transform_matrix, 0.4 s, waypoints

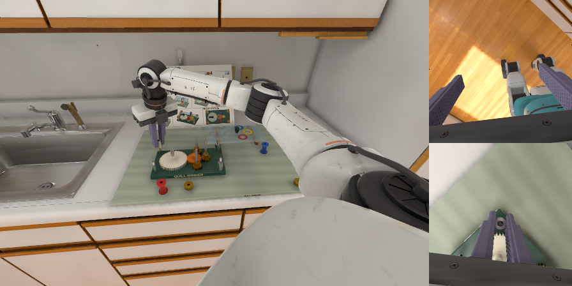R 618 -355 79, 25 -4 -97, -14 -99 0, 16. L 319 192 244, 0 0 -100, 0 -100 0, 128. Base. Head -51 35. Camera 125 -69 445, 51 -64 -57, -78 -62 0
right matrix: 0.957 -0.140 0.254 0.618 -0.135 -0.990 -0.036 -0.355 0.256 0.000 -0.967 0.079; gripper: 0.016
left matrix: 1.000 0.000 0.000 0.319 0.000 -1.000 -0.001 0.192 0.000 0.001 -1.000 0.244; gripper: 0.128
base: 0.000 0.000 0.000
head: -0.897 0.610

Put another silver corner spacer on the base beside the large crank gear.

right matrix: 0.946 -0.139 0.293 0.618 -0.133 -0.990 -0.041 -0.355 0.296 0.000 -0.955 0.055; gripper: 0.000
left matrix: 1.000 0.000 -0.001 0.320 0.000 -1.000 -0.001 0.192 -0.001 0.001 -1.000 0.244
